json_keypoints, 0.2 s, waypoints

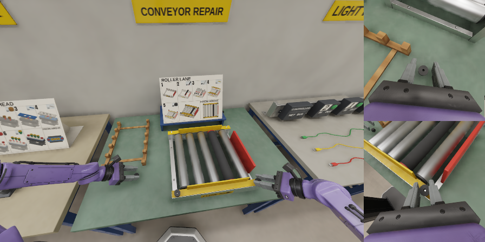R 365 -341 100, 42 60 -68, 82 -58 0, 26. L 398 262 39, 31 -66 -68, -91 -42 0, 41. Base. Camera 132 4 685, 72 3 -69, 4 -100 0
{"right": {"points": [313.9, -413.4, 181.2, 345.9, -328.1, 99.7, 383.4, -354.6, 99.6]}, "left": {"points": [361.3, 342.0, 120.9, 370.5, 249.5, 39.1, 426.1, 275.3, 39.2]}, "base": [0.0, 0.0, 0.000]}

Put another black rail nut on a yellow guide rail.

{"right": {"points": [314.3, -413.9, 179.1, 351.3, -332.5, 97.4, 378.1, -351.4, 97.3]}, "left": {"points": [361.3, 342.1, 105.0, 370.6, 249.6, 23.2, 426.2, 275.4, 23.2]}, "base": [0.1, 0.0, 0.000]}
